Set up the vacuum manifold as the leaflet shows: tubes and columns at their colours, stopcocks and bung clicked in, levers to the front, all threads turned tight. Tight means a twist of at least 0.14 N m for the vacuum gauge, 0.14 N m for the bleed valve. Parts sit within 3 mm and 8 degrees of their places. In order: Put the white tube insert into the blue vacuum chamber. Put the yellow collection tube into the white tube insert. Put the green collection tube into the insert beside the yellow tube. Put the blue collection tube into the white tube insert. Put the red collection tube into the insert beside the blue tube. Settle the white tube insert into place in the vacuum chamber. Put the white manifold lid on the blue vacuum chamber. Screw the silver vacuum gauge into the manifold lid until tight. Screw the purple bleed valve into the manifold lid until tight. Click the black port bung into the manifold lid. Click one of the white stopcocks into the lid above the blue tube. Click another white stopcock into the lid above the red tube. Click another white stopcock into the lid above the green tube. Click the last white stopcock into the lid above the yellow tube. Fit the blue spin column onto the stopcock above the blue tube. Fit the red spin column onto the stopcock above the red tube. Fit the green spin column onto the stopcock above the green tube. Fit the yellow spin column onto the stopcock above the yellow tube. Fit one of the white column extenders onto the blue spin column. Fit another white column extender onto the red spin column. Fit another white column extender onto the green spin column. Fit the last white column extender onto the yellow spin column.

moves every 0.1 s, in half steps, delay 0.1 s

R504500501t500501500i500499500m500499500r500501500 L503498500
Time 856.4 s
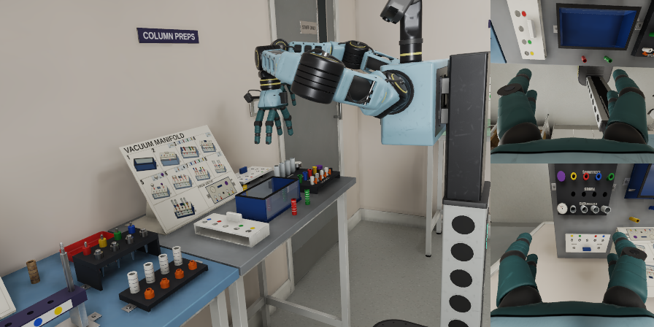C513 R534536637500600500445500417112t519434631i519566631m481566631r481434631e609494641 L517547525500600500555499583112t519566631i519434631m481434631r481566631e539507453

R501506493500488500500t500512500i500488500m500488500r500512500 L502498486
R498516485500470500500 L504498463
R491530468500440500500t500511499i500489499m500489499r500511499 L503498428
R485546454500412500500t500511499i500490499m500490499r500510499 L503498392
R483550447500402500500t500512500i500489500m500489500r500511500 L501500385
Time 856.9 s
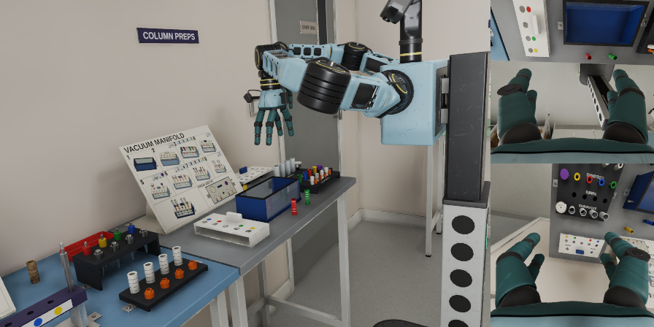C513 R532540633501600500472500404086t519450631i519552631m481552631r481448631e608496640 L517547514500600501555499583112t519566631i519434631m481434631r481566631e544516446

R485546454499414501500t500513500i500488500m500488500r500512500e484520491 L502500402e548568462
R488538462499428501500t500513500i500488500m500488500r500512500e485520492 L503502425e542532468
R491534471499436501500t500512500i500488500m500488500r500512500 L505500435e544508472
R490538467500428500500t500512500i500488500m500488500r500512500 L504498439e544500472
R485548454501408501500t500512500i500488500m500488500r500512500 L503496443e541496475
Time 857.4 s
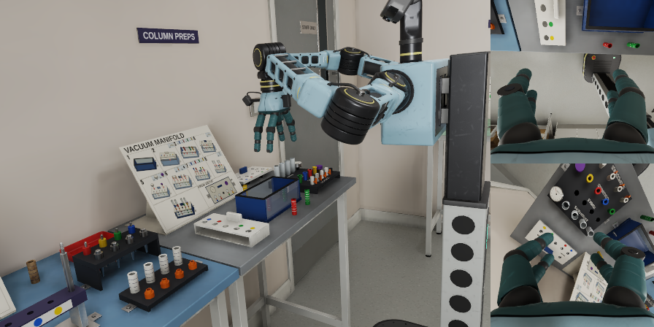C513 R528550624500600500531500405049t519469631i519534631m481534631r481466631e604500638 L517547496500600501555499583112t519566631i519434631m481434631r481566631e554526438

R480560442501388501500t500510500i500488500m500488500r500512500 L502498453e533496481
R475564435499374501500t500505500i500489500m500489500r500511500 L501498472
R475568435499370501500t500503500i500495500m500495500r500505500
R475568435499370501500t500502499i500497499m500497499r500503499
R478568437500374503500t500510497i500487496m500487496r500513496
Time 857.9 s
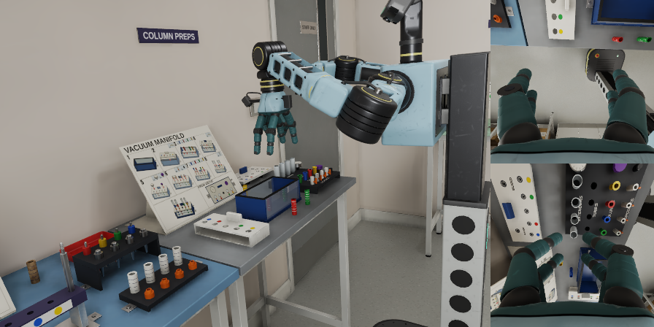C513 R523564610500600500594500466026t519479631i519522631m481522631r481478631e596509632 L517547490500600501555499584112t519566631i519434631m481434631r481566631e559526436

R480562439500380503500t500503500i500494499m500494499r500506499
R484554446499396501500t500507498i500487496m500487496r500513496
R488540460500422500500t500495502i500505502m500505502r500495502
R493524475501450501500
R497510489500474503500
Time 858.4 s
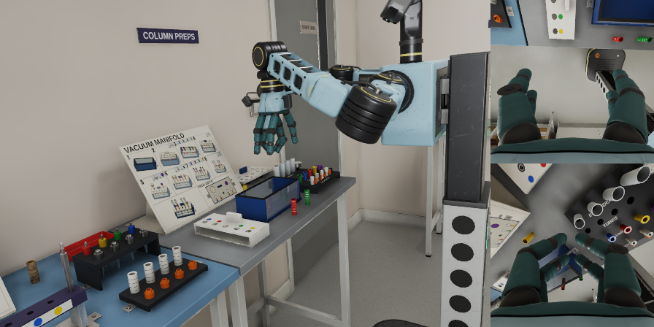C513 R518575600501600500593499536018t519482631i519516630m481516630r481484630e591516624 L517547490500600500555500584112t519566631i519434631m481434631r481566631e559526436

hold
R504500501
hold
hold
hold
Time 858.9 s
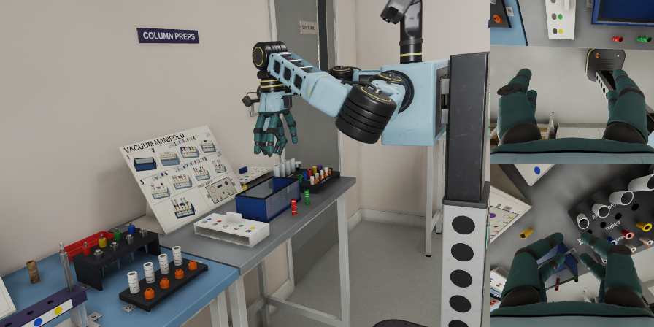C513 R518575599500600500592500540023t519480631i519520631m481520631r481480631e591516624 L517547490500600500555500584112t519566631i519434631m481434631r481566631e559526436

hold
R507498501 L506498503
hold
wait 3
R503498500 L503498500 B500501503
B502504512
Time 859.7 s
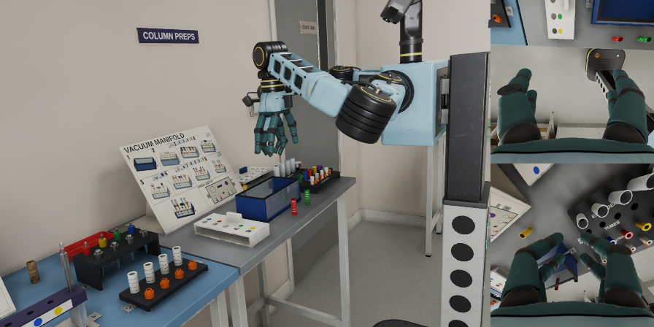C513 R518575599500600500592500540023t519480631i519520631m481520631r481480631e591516625 L517547490500600500555500584112t519566631i519434631m481434631r481566631e559526436

B504508526
B506513540
B508518552
B509522563
L503500497 B510524570
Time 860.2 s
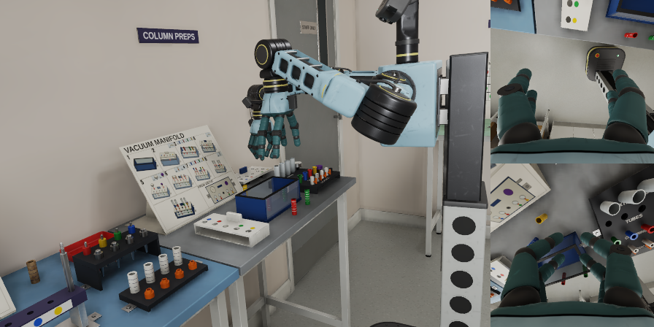C513 R506575580500600499586501552023t519480631i519520631m481520631r481480631e571516612 L519547472500600500543500590112t519566631i519434631m481434631r481566631e569526420

B510525575
B510525576
B510525574
B510523569
B509521561
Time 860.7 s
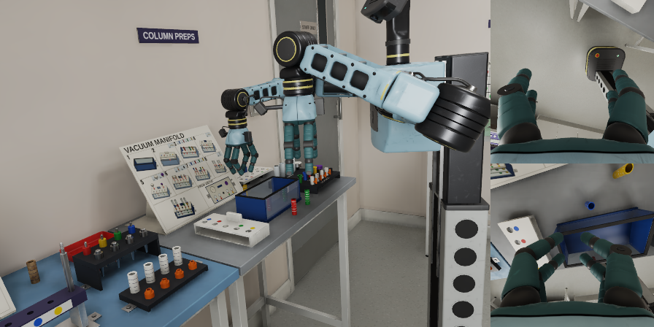C513 R488575534500600500569500573023t519480631i519520631m481520631r481480631e543516584 L530547433500600500518500598112t519566631i519434631m481434631r481566631e592526398

B507517551
B505513538
B504508524
hold
hold
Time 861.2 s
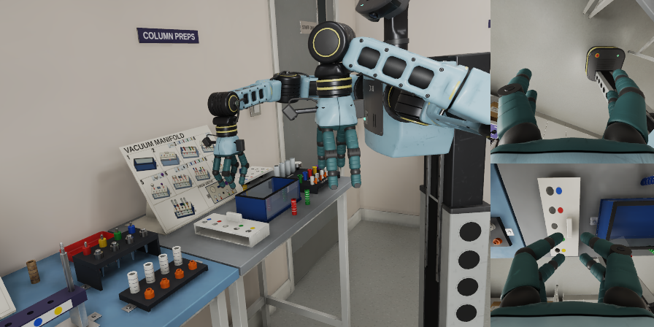C513 R484575508500600500557500582023t519480631i519520631m481520631r481480631e532516569 L540547414500600501503499600112t519566631i519434631m481434631r481566631e603526390

hold
hold
hold
hold
hold
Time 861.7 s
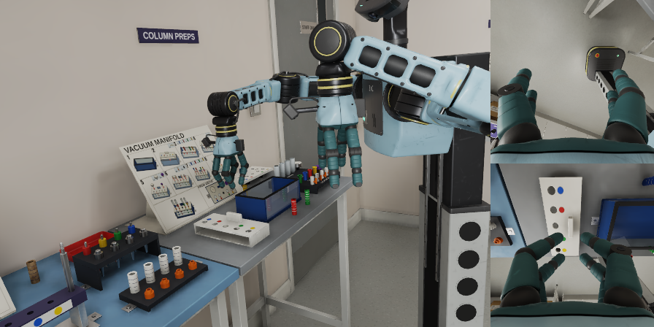C513 R484575509500600500557500582023t519480631i519520631m481520631r481480631e532516568 L540547415500600500503500600112t519566631i519434631m481434631r481566631e603526390

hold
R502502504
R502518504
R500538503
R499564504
